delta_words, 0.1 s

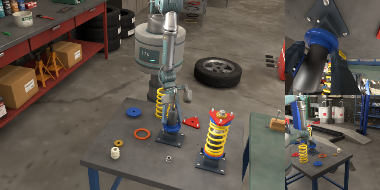R 217 859 1140, 26 74 -62, 92 0 39, 74. Base. Camera 972, 2 53 85, 100 -3 0

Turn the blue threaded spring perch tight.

R left 4 away 8 ccw 17 B500500500
